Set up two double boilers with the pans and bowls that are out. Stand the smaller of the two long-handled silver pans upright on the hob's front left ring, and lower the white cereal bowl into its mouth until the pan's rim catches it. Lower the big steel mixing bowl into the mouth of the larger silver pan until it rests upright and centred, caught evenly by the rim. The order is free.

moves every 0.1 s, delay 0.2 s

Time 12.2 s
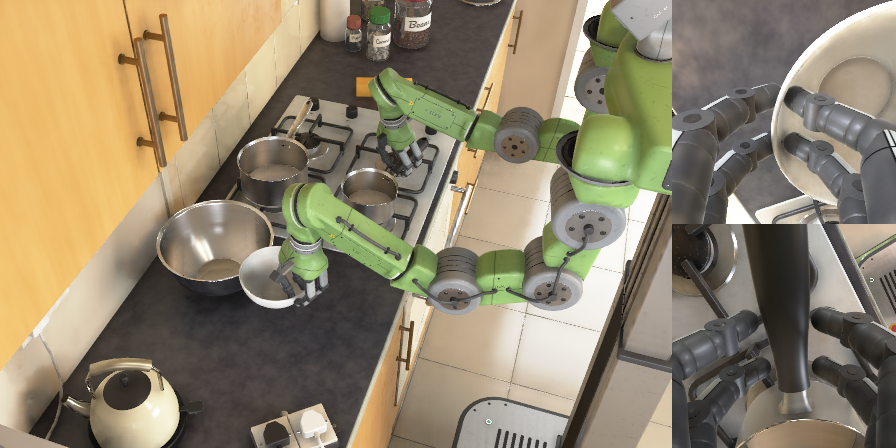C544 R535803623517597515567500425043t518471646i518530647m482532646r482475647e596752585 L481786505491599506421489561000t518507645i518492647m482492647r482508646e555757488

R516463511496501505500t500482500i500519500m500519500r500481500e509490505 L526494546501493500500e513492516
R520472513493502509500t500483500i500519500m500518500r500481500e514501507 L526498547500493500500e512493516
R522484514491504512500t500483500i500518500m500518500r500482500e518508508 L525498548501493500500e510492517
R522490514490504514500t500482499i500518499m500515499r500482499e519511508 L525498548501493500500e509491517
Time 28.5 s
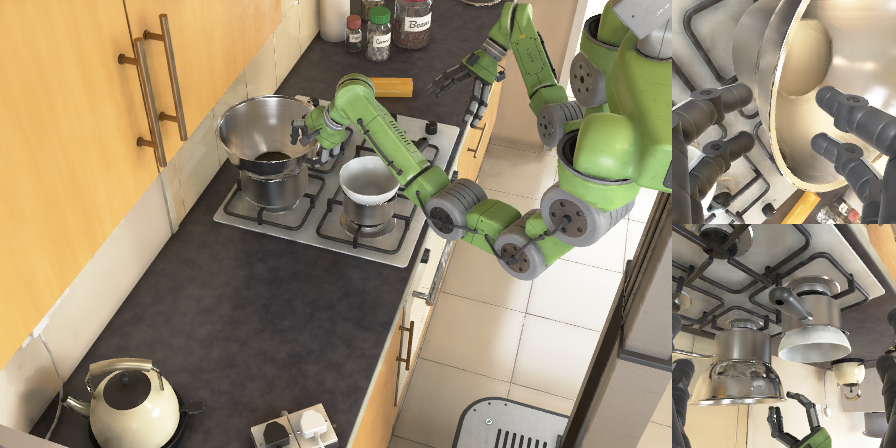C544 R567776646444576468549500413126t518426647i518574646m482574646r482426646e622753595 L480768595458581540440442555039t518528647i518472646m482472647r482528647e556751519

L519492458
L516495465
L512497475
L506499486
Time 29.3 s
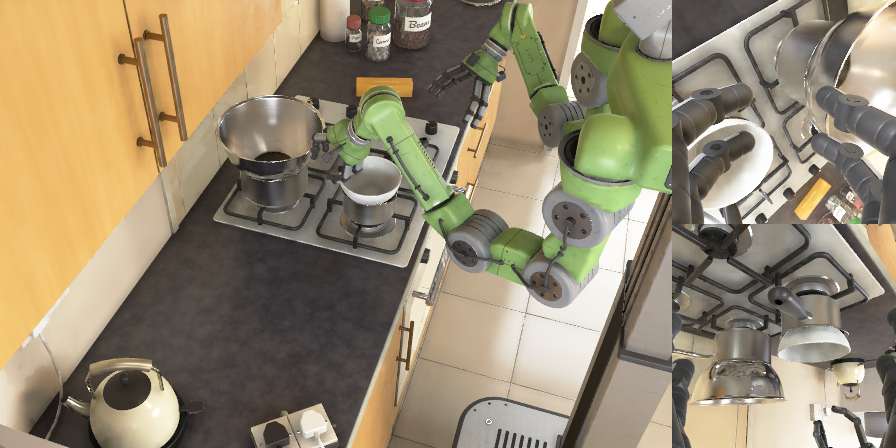C544 R567776646444576468549500413126t518426647i518574646m482574646r482426646e622753596 L491763573458582540440442555039t518528647i518472646m482472647r482528647e564758507

hold
L501500497
L501501497
hold
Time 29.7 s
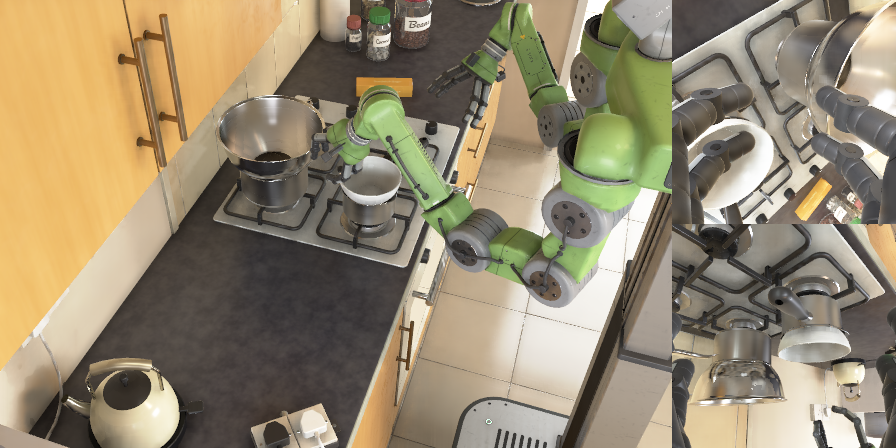C544 R567776646444576468549500413126t518426647i518574646m482574646r482426646e622753595 L491763573458582540439443555039t518528647i518472646m482472647r482528647e564758507

hold
hold
hold
hold
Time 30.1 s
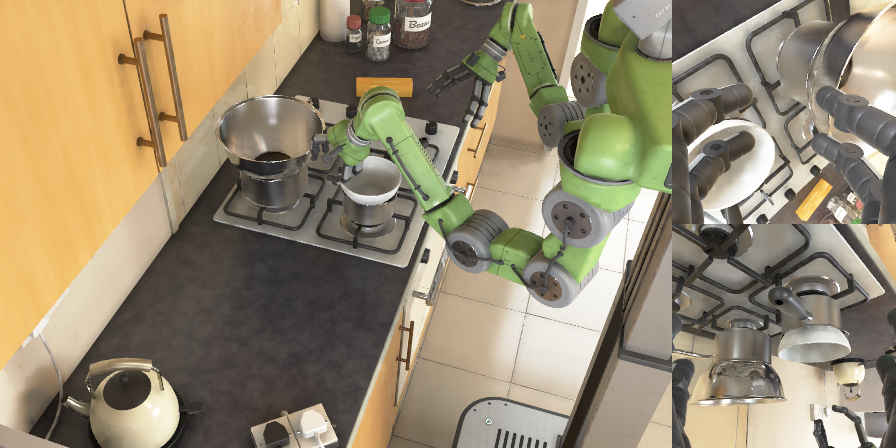C544 R567776646444576468549500413126t518426647i518574646m482574646r482426646e622753595 L491764573459582540439443555039t518528647i518472646m482472647r482528647e564758507

hold
hold
hold
hold
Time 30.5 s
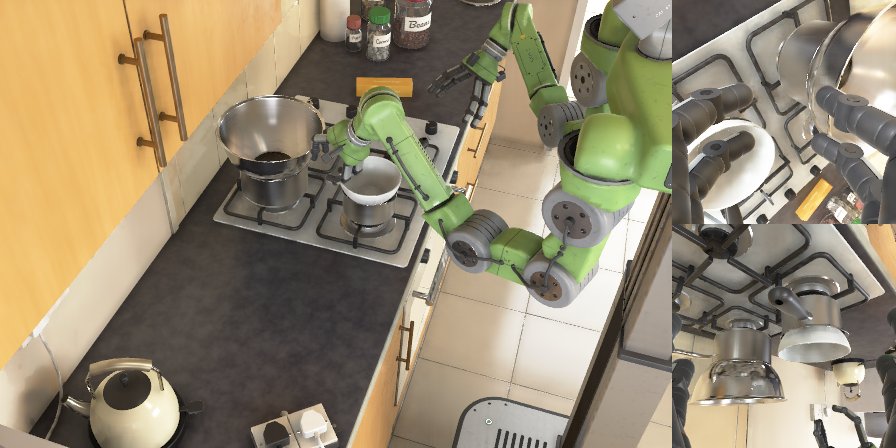C544 R567776646444576468549500413126t518426647i518574646m482574646r482426646e622753595 L491764573459582540439443555039t518528647i518472646m482472647r482528647e564758507

done
